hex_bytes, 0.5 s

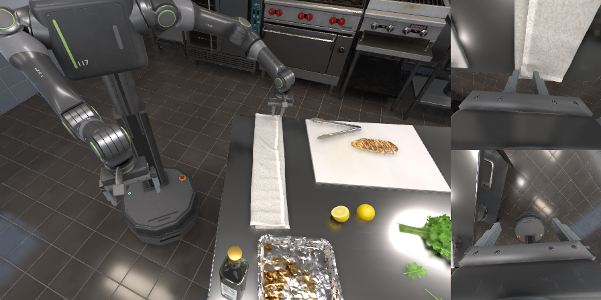R -260 607 394, 0 100 0, -94 0 -35, 110. L 242 783 961, 1 99 13, -99 0 10, 30. Camera 834, -1 73 68, 100 1 0

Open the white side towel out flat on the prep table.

8058028028008008010008137FD93B800800801B9B
